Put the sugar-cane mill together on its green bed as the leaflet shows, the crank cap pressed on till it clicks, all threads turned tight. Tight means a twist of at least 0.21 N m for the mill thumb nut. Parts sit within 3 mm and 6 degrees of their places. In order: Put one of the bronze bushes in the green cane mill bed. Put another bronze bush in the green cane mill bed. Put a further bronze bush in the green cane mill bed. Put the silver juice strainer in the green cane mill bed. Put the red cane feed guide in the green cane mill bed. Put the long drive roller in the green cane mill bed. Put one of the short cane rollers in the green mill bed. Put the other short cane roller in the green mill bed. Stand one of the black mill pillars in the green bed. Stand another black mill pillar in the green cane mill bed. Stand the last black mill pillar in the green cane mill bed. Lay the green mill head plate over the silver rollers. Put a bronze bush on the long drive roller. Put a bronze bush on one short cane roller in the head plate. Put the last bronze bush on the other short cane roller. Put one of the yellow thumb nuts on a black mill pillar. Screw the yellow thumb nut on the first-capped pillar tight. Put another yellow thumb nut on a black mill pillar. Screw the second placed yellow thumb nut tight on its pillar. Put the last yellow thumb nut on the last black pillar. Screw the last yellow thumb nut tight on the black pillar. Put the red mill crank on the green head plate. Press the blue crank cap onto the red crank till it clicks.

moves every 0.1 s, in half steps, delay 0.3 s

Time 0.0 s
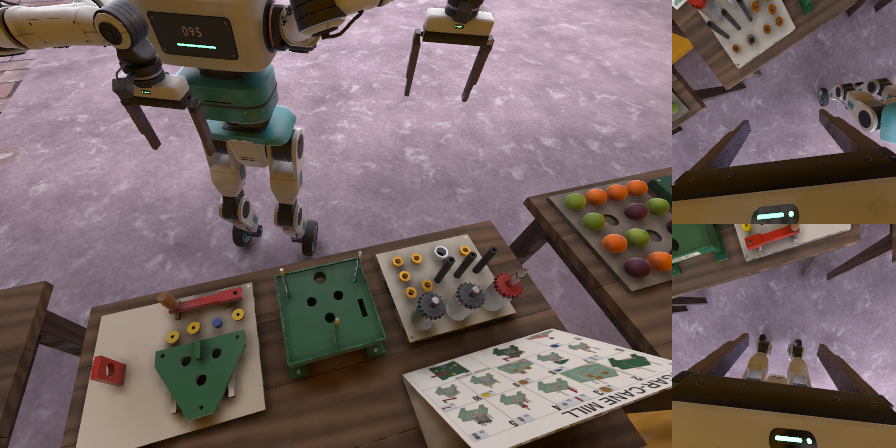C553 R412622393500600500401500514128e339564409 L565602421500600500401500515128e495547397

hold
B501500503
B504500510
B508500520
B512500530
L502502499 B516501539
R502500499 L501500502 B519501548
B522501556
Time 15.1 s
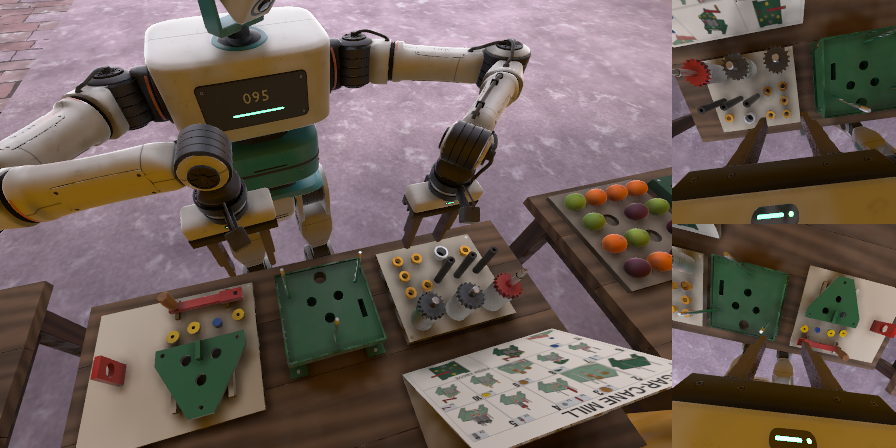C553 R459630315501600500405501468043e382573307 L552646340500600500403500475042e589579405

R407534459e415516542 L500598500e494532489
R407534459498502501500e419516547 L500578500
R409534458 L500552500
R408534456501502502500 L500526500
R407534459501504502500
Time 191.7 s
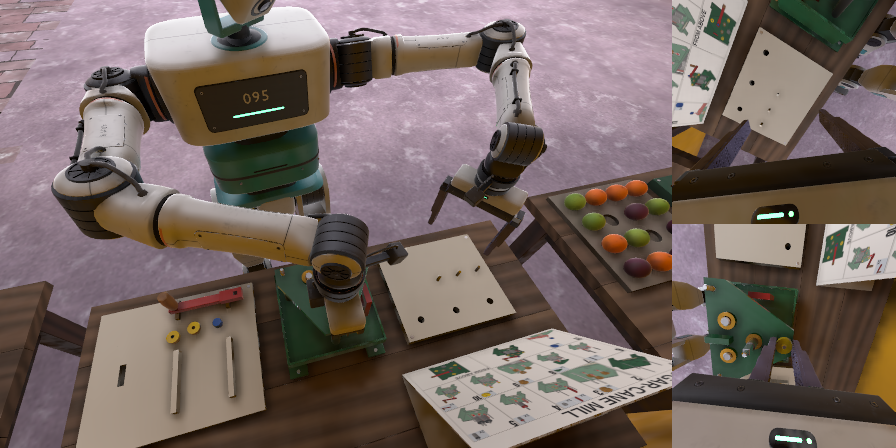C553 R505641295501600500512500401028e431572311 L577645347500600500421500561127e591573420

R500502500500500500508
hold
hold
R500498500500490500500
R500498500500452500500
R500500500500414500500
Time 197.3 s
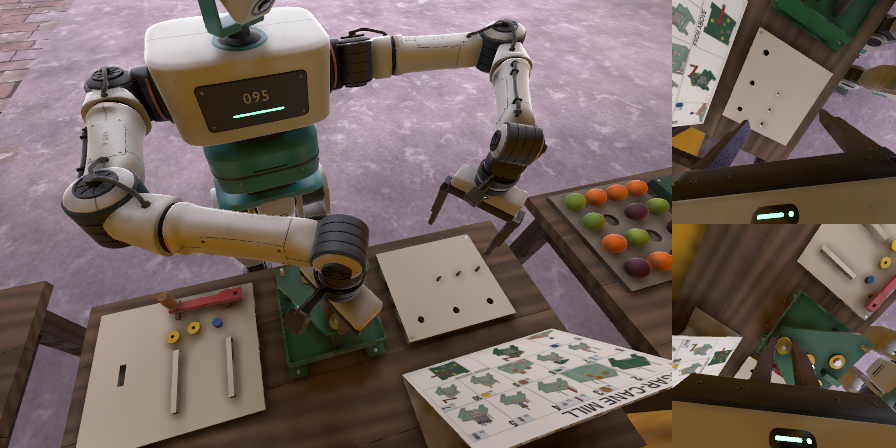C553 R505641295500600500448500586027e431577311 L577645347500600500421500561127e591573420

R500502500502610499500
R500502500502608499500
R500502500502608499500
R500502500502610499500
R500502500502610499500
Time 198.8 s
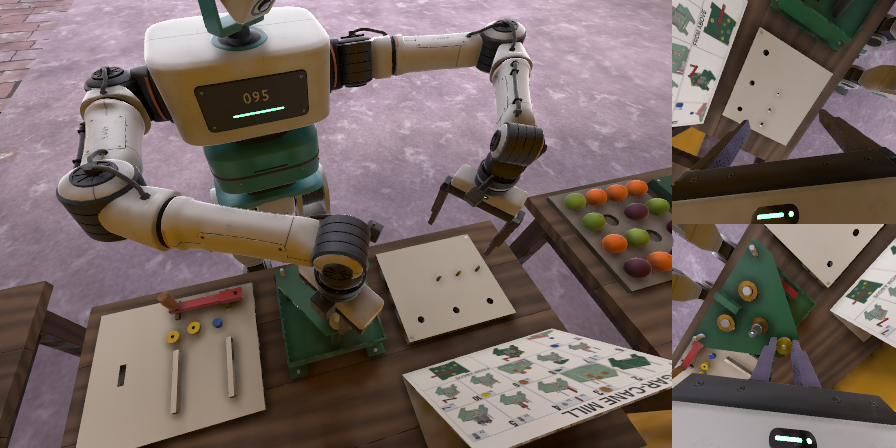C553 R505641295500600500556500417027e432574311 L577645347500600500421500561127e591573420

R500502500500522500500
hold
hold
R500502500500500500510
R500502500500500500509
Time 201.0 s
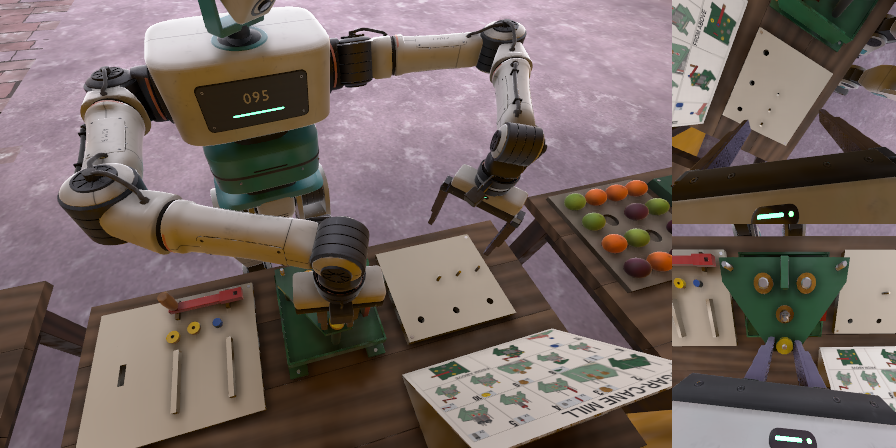C553 R505641294500600500595500530036e431575311 L577645347500600500421500561127e591573420

R500500500500392500500
R500500500500392500500
R500500500500392500500
R500500500500392500500
R500500500499390498500
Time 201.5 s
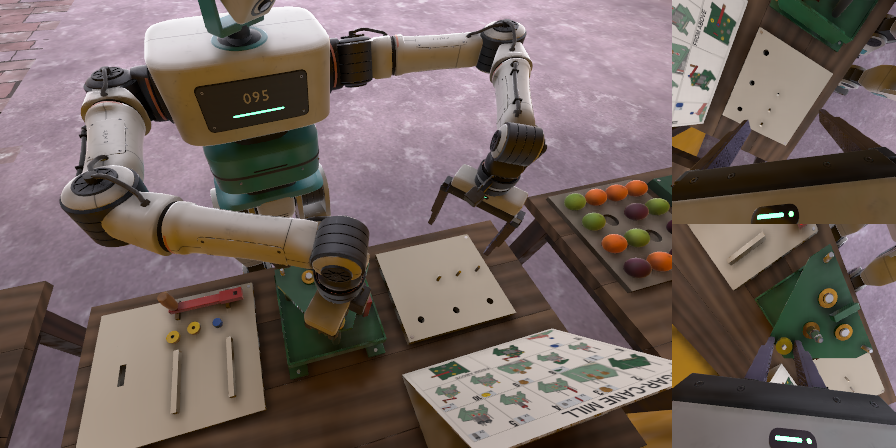C553 R505641295500600500523500597036e431576311 L577645347500600500421500561127e591573420

R500500500499390498500
R500500500500392500500
R500500500498392501500
R500500500500390500500
R500500500500390500500
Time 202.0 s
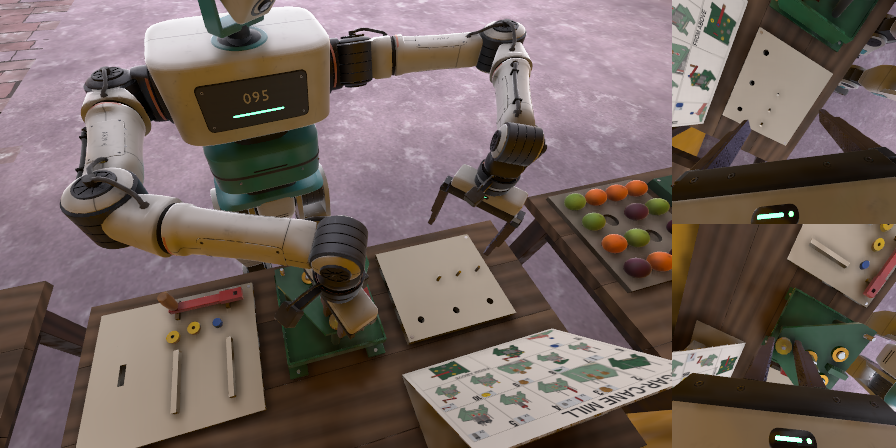C553 R505641295500600500429500570036e431577311 L577645347500600500421500561127e591573420

R500500500500392500500
R500500500500392500500
R500500500500392500500
R500502500500392500500
R500502500500390500500
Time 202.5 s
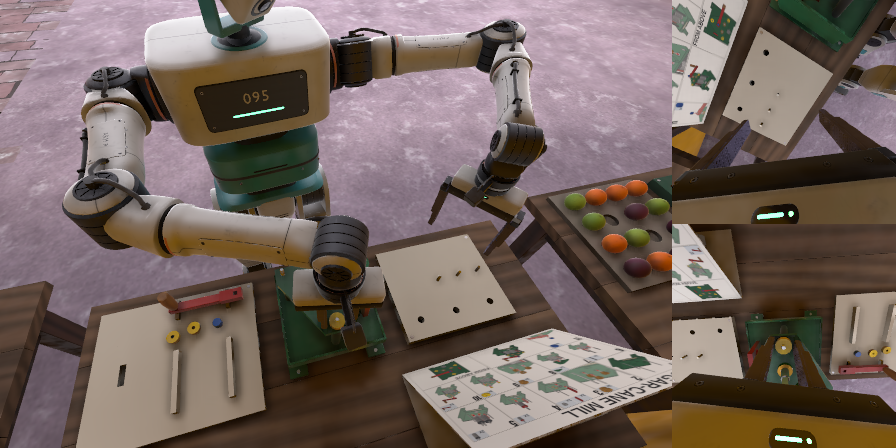C553 R505641295500600501406501465036e431578311 L577645347500600500421500561127e591573420

R500500500497398499500
R500500500497436499500
R500500500500478500500
hold
R500500500500500500464
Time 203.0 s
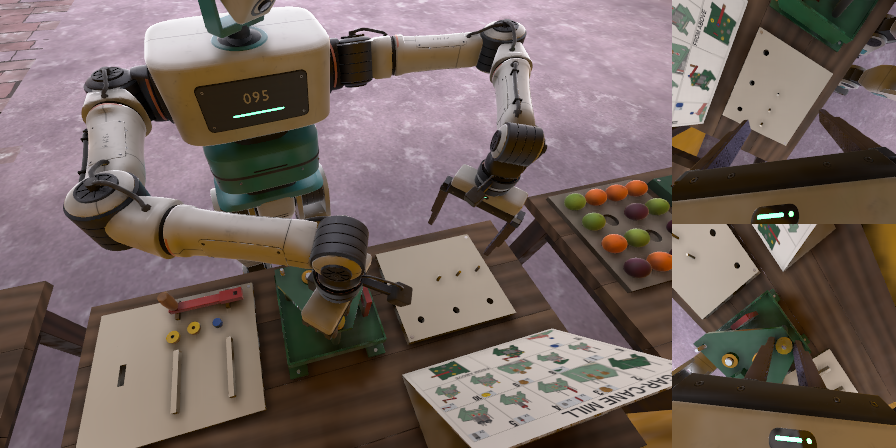C553 R505641295501600500459500409036e431578311 L577645347500600500421500561127e591573420

hold
hold
hold
R500500500500508500500
R500500500500548500500
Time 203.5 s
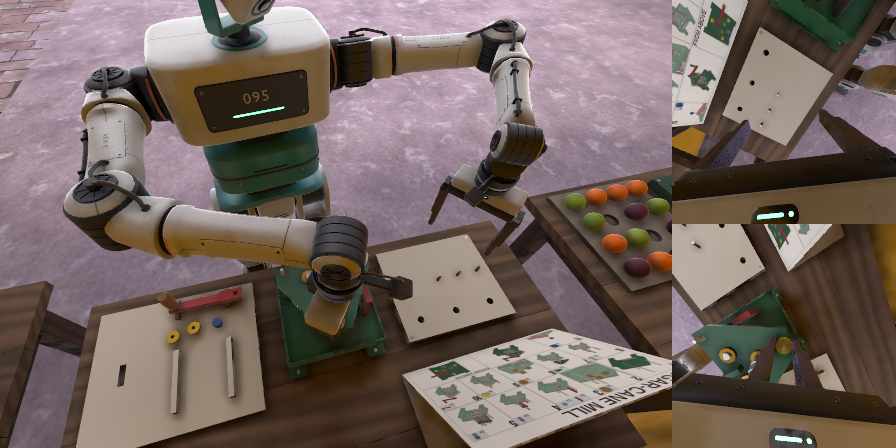C553 R505641295501600500460500408029e431578311 L577645347500600500421500561127e591573420

R500500500500588500500
R500500500500606500500
R499500498500610500500
R499500498502610499500
R499500498502610499500
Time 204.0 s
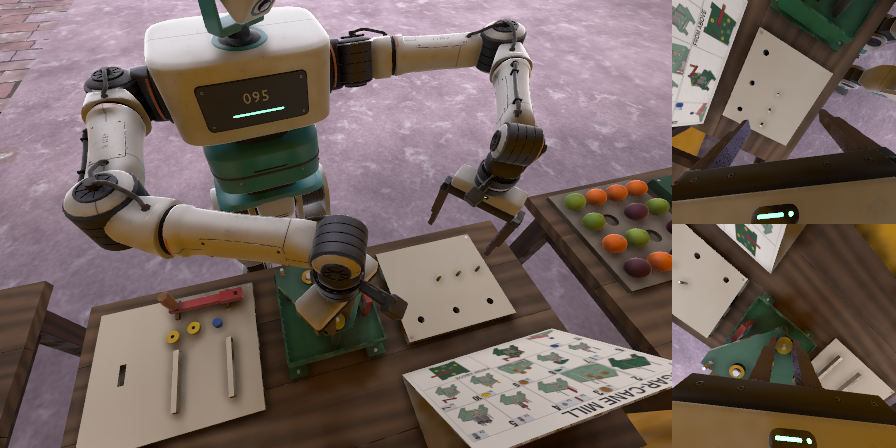C553 R505641295501600500413500452029e431578311 L577645347500600500421500561127e591573420

R499500498502610499500
R499500498502610499500
R499500498500610500500
R499500498500610500500
R497500499500610500500
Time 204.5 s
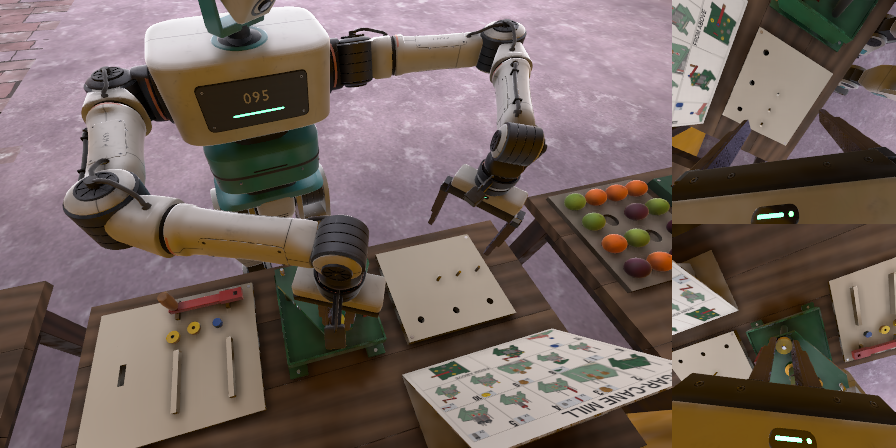C553 R505641295501600500409500541029e431578311 L577645347500600500421500561127e591573420

R497500499500610500500
R497500499502610499500
R497500499502610499500
R497500499503610501500
R498500501503610501500
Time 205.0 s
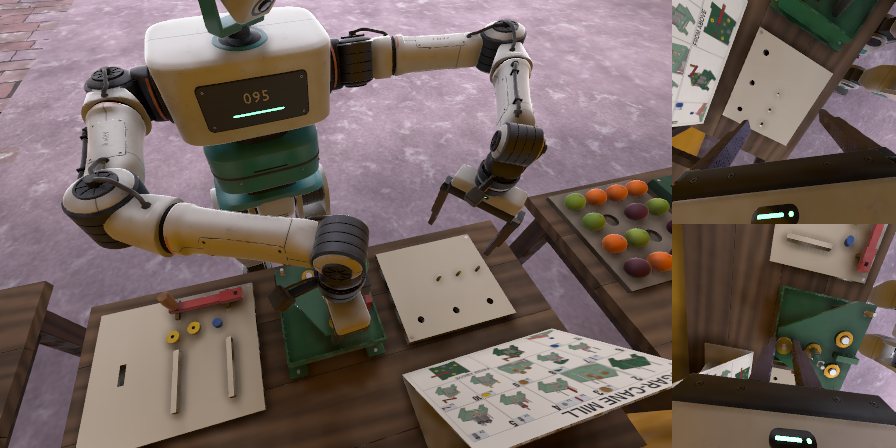C553 R505642295501600500489500599029e431577311 L577645347500600500421500561127e591573420

R498500501503610501500
R498500501502610499500
R498500501502610499500e500488500
R498500501502610499500
R498500501502610499500
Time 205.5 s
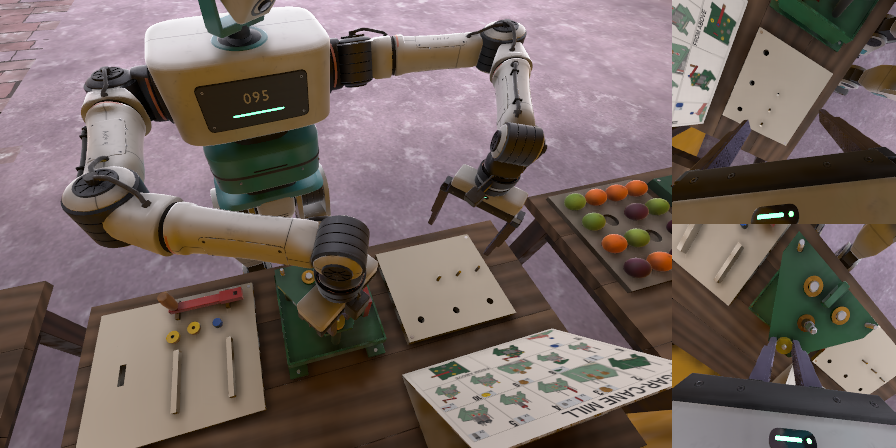C553 R505642294500600500580500560029e431576311 L577645347500600500421500561127e591573420

R498500501502610499500
R498500501502612499500
R500500500502612499500
R500500500500612500500
R500500500501602502500
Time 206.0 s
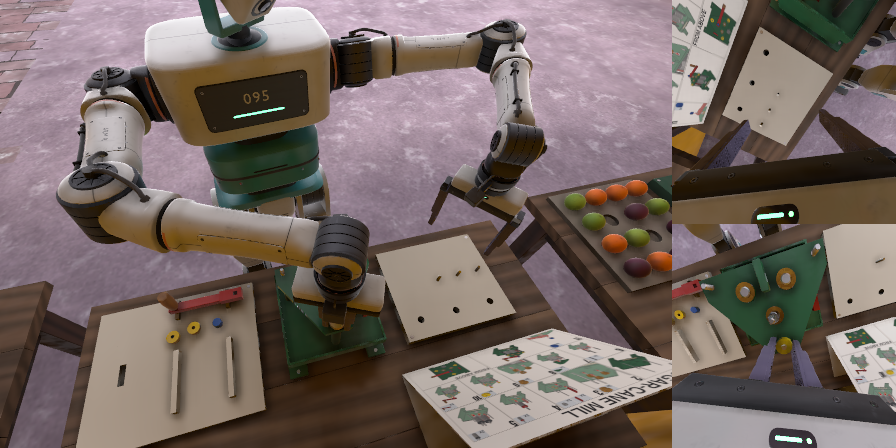C553 R505642295501600500592500462029e431574311 L577645347500600500421500561127e591573420

R500500500501566502500
R500500500500526500500
hold
hold
R500500500500526500500
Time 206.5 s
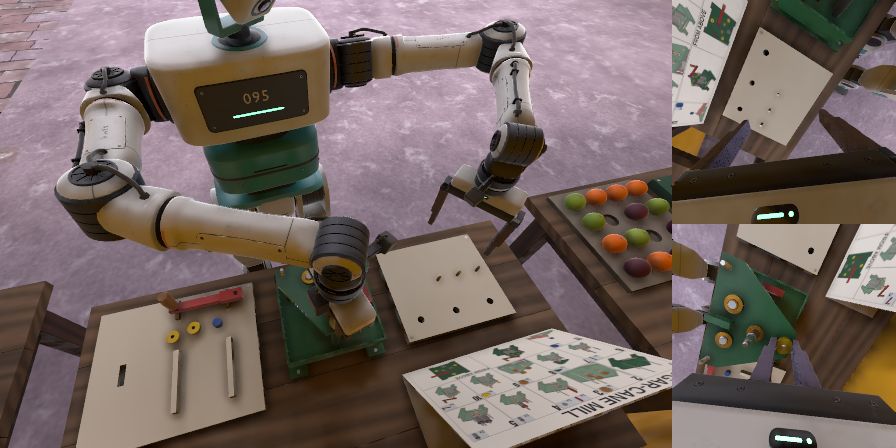C553 R505642295500600500547500412027e431573311 L577645347500600500421500561127e591573420

R500500500500546500500
R500500500500536500500
hold
hold
R500500500500528500500
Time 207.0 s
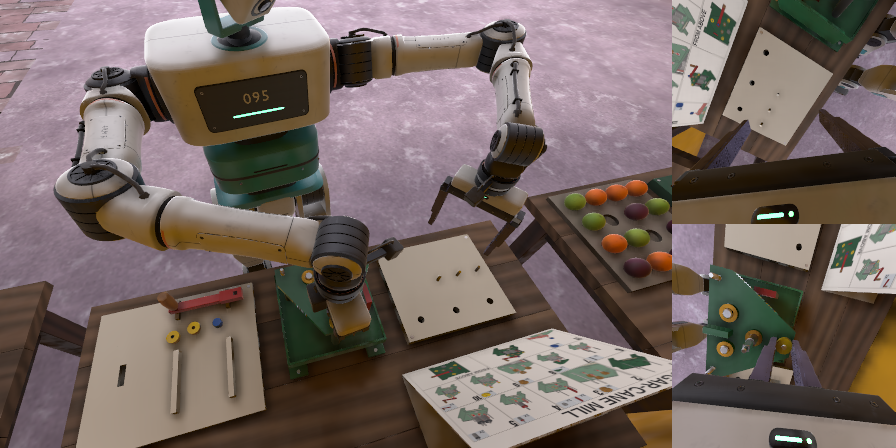C553 R505642295500600500530500405028e431573311 L577645347500600500421500561127e591573420

R500500500500546500500
R500500500500534500500
hold
R500500500500506500500
hold
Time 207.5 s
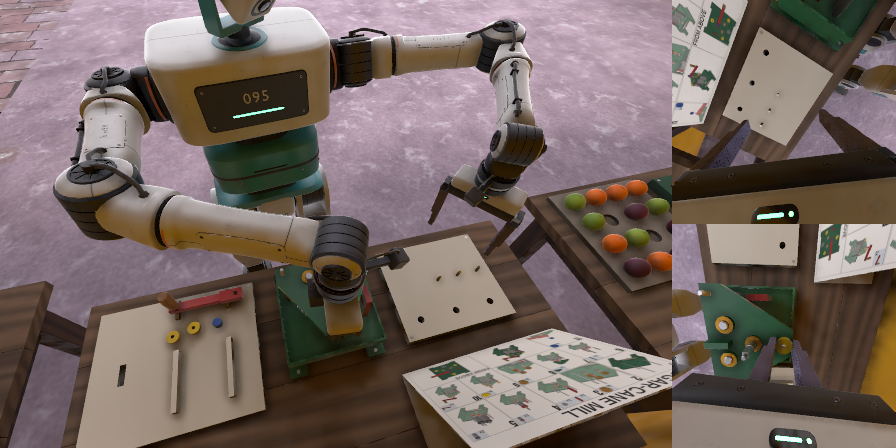C553 R505642295500600500510500400029e431573311 L577645347500600500421500561127e591573420

hold
R500500500500502500511
hold
hold
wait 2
R500500500500502500500
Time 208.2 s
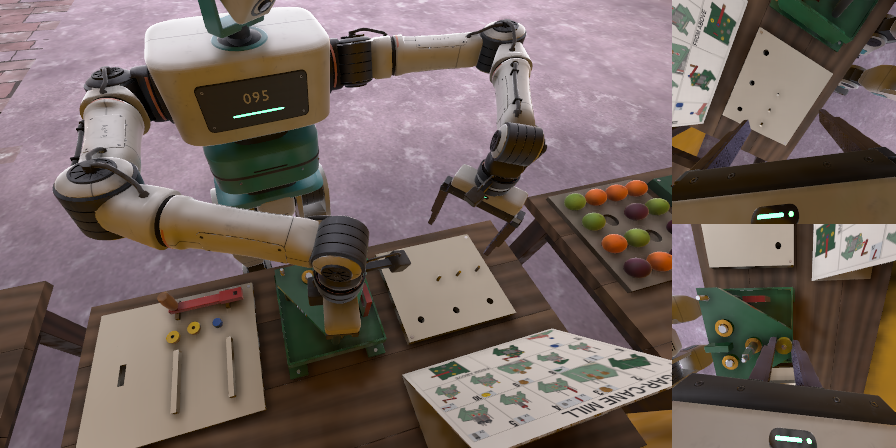C553 R505642295500600500508500400030e431573311 L577645347500600500421500561127e591573420

R500496500
R500482500500498500500
R500466500500492500500
R500450500500480500500
R500440500500470500500
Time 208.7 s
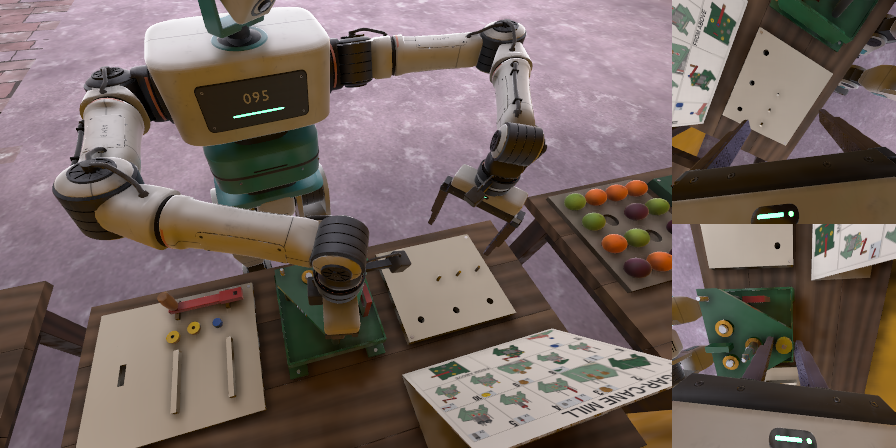C553 R505639295500600500509500400040e431572311 L577645347500600500421500561127e591573420

R500438500500464500500
R496442501500462500500
R488452502500464500500
R480468502500464500500
R472488503500462500500
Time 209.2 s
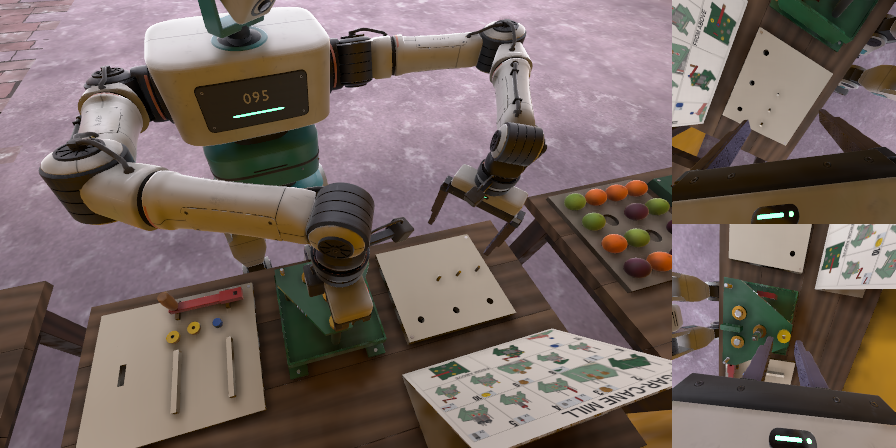C553 R504623295501600500538500408040e432565313 L577645347500600500421500561127e591573420

R463504503500462500503
R454520507500464500500
R448530508500464500500
R446536507501464502500
R443536506501464502500
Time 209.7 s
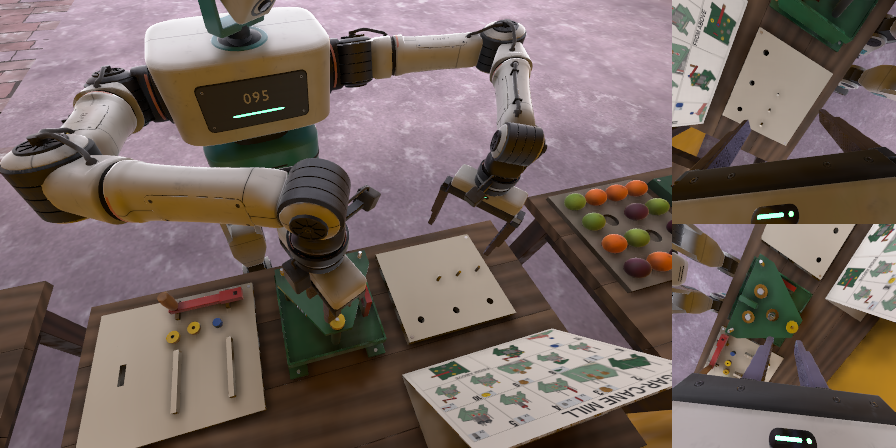C553 R496622296501600500565499424043e422564310 L577645347500600500421500561127e591573420

R444538508502464499500
R444536508502464499500
R444536508501462502500
R446536507501462502500
R446538507500464500500
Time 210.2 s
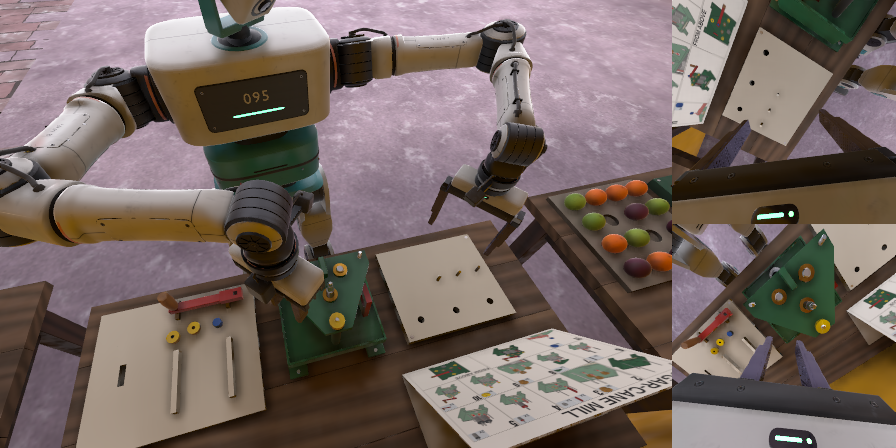C553 R479633298501600500589499454043e405570306 L577645347500600500421500561127e591573420

R444538508500464500500
R444536508500464500500
R446536507501464502500
R446536507501464502500
R446538507500462500500
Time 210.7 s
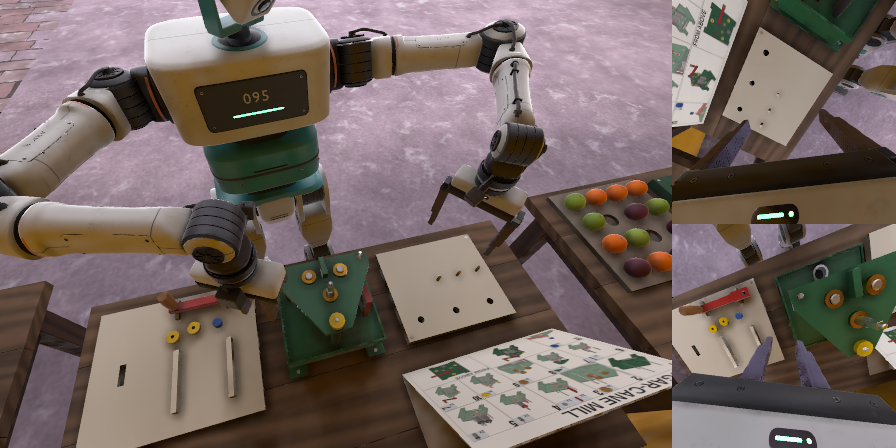C553 R464644300501600500599499488043e390576306 L577645347500600500421500561127e591573420

R444536508500462500500
R444536508500464500500
R446536507500464500500
R445538505501464502500
R444538508501464502500
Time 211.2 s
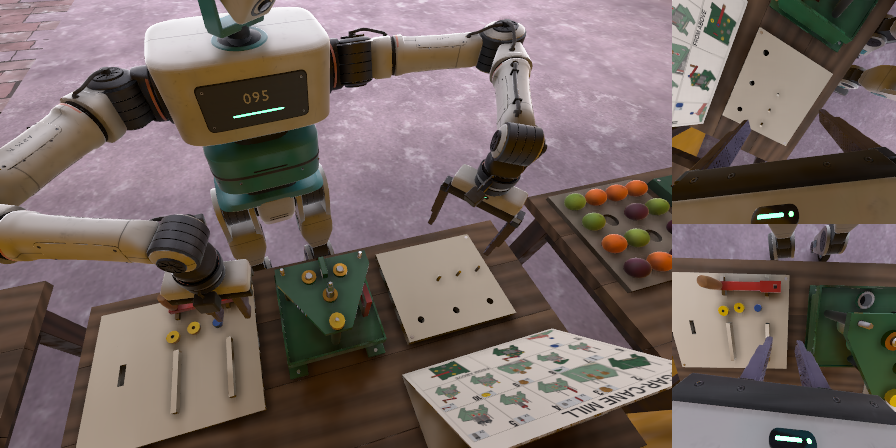C553 R449654302501600500597499523043e375581309 L577645347500600500421500561127e591573420

R444536508500464500500
R444536508500462500500
R446536507500462500500
R446538507500464500500
R446536507500464500500
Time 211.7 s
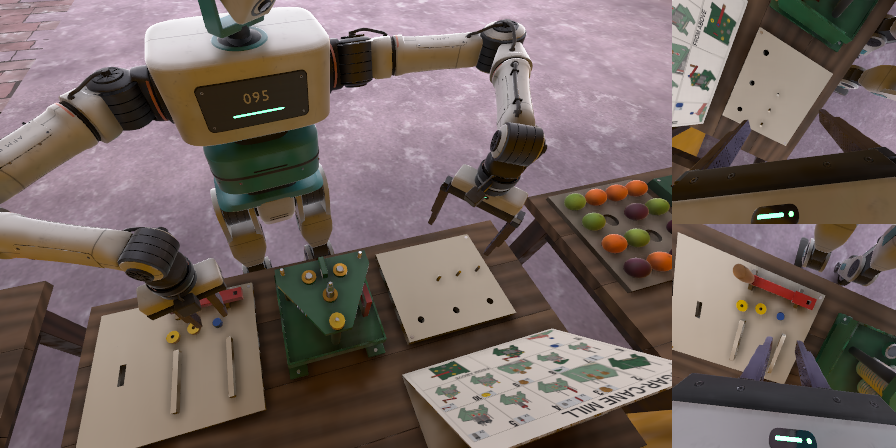C553 R435663303501600500585499552043e361585315 L577645347500600500421500561127e591573420

R446536507500464500500
R449540506500464500500
R464546505500464500500e481506519
R478550503501464502500e494508506
R490544501500472500500e504510499
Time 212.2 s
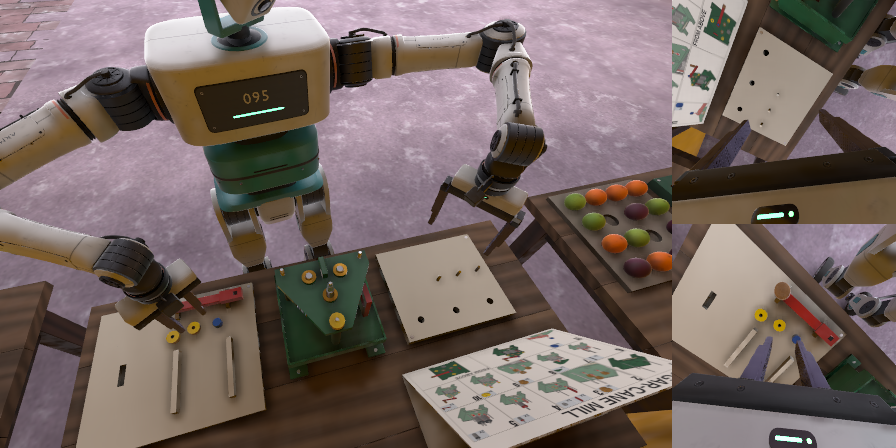C553 R420673305501600500562499578043e349588324 L577645347500600500421500561127e591573420

R498534501500482500500
R500516500498490501500
hold
R500500500
hold
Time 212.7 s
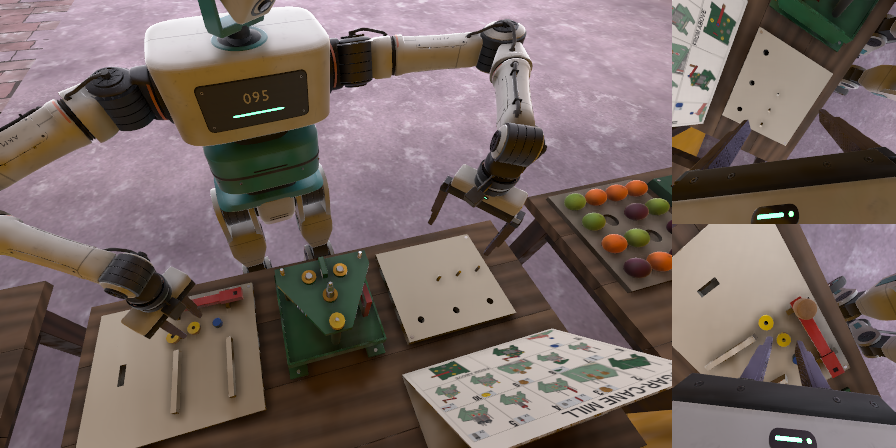C553 R417683306500600500543500590043e349590325 L577645347500600500421500561127e591573420

hold
R500504500500496500500
R500506500500492500500
R500510500500486500500
R500512500500484500500
R500516500500484500500
R500520500500484500500
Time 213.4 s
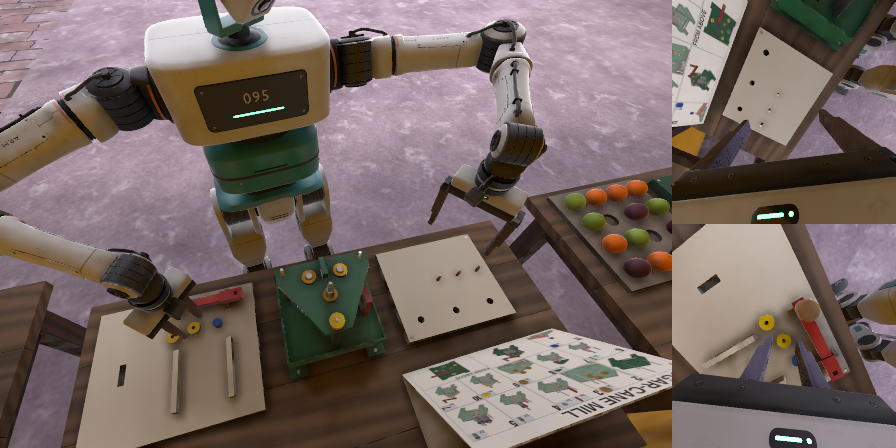C553 R417685306500600500537500593043e349590324 L577645347500600500421500561127e591573420

R500524500
R500524500
R498516501500500500500
R500506500
hold
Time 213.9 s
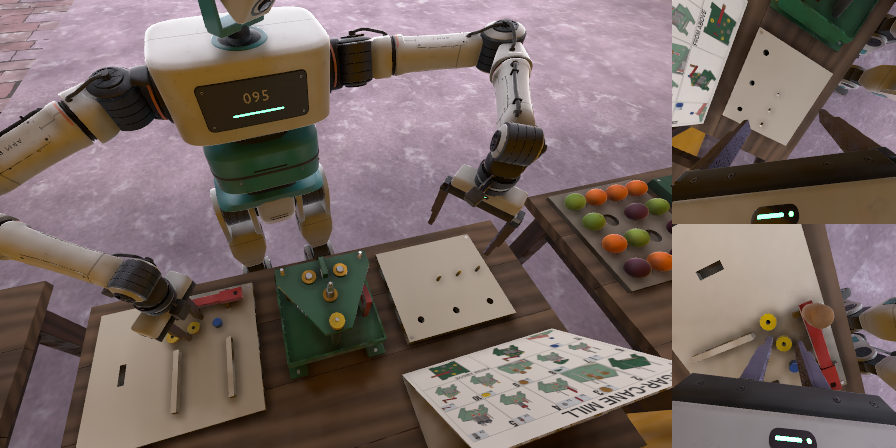C553 R417690306500600500527500596043e351593324 L577645347500600500421500561127e591573420

R500500500500500500460
R500500500500500500460
R500500500500500500460
R500500500500500500463
hold
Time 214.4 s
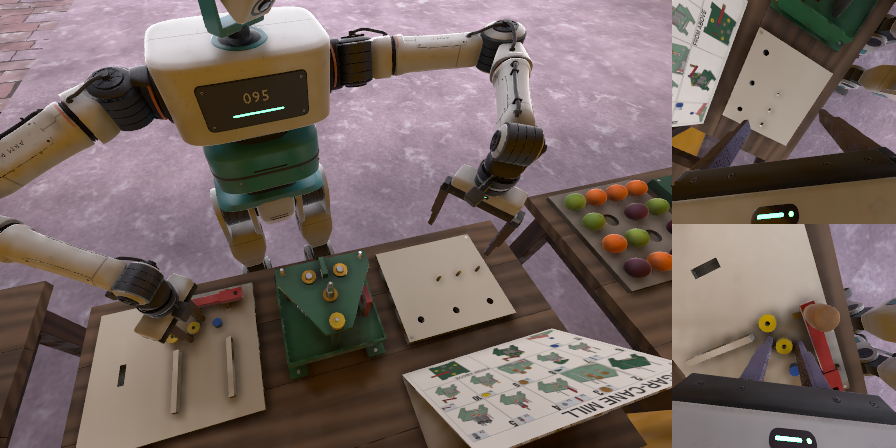C553 R417691306500600500527500596037e351593323 L577645347500600500421500561127e591573420

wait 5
R500480500500498500500
R500456500500494500500
R500430500500488500500
R500410500502480499500
R499398498502476499500
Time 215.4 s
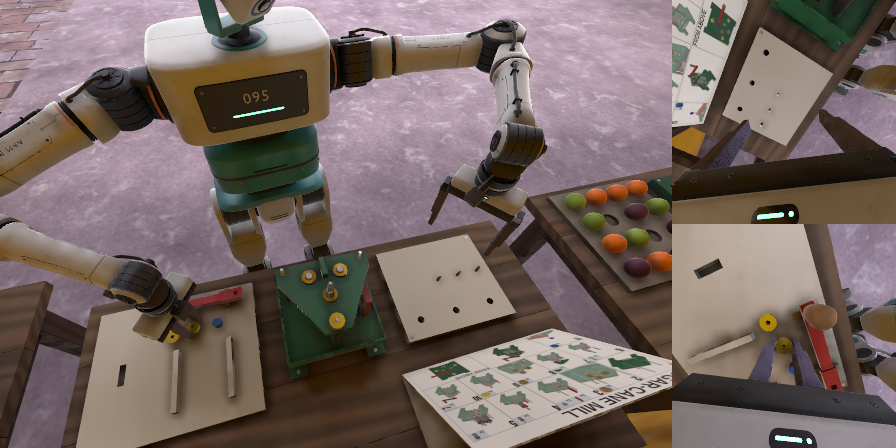C553 R417685306500600500524500597029e349591324 L577645347500600500421500561127e591573420

R500396500501476502500e490462507 Le500502500
R507396502501476502500e502464499
R520400504501474502500e508468491
R543412509502470499500e531472473
R564426515502470499500e552470458
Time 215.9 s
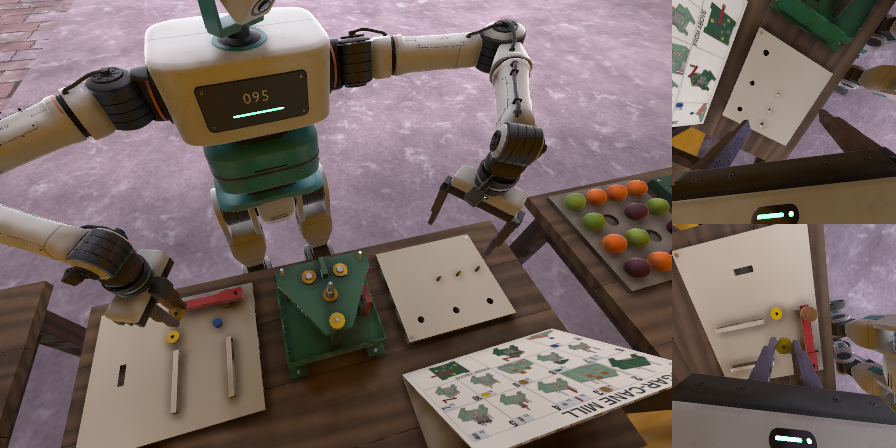C553 R418659306501600500505500600029e346582327 L577645347500600500421500561127e591573420

R583446517501472502500e571470446
R595462520500474500500e585472445
R600472522500474500500
R600474522499476498500
R602476522499476498500
